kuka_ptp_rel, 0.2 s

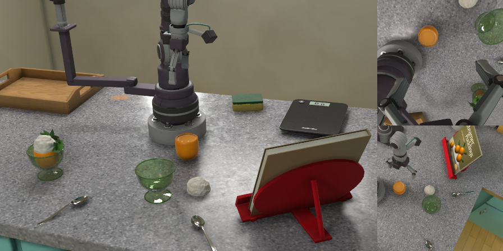R joints -37 2 2 96 36 85 88, 179 96 253, -1 -8 -100, 100 8 -2, 92. Camera 1386 620 759, -83 -35 -44, -36 93 -6

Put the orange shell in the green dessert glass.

PTP_REL {A1 -4.33, A2 3.04, A3 0.85, A4 4.99, A5 0.37, A6 -5.73, A7 -17.32}
